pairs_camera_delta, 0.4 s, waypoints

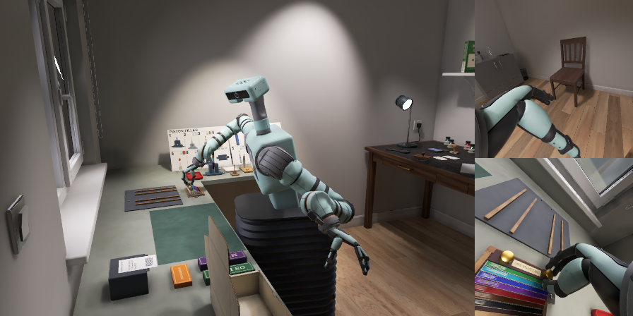R -270 141 1981, 3 97 25, -100 1 10, 16, tips 13 24 104, 21 54 106, 4 53 105. L 297 302 967, -16 93 -33, -94 -4 34, 81, tips 13 10 103, 18 -89 104, 3 -90 105. Base. Camera 649, -2 -97 -24

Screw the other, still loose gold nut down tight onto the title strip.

R: position x=-1 y=+0 z=-1 rotation rx=-1.1 ry=-26.5 rz=-6.6 grip=+5 thumb thumb_x=+0 thumb_y=-2 thumb_z=+0 index index_x=+0 index_y=+3 index_z=-1 middle middle_x=+0 middle_y=+3 middle_z=+0 | L: position x=-1 y=+0 z=+0 thumb thumb_x=+0 thumb_y=+0 thumb_z=+0 index index_x=+0 index_y=+0 index_z=+0 middle middle_x=+0 middle_y=+0 middle_z=+0 | base forward=+0 left=+0 turn_left=+0.0
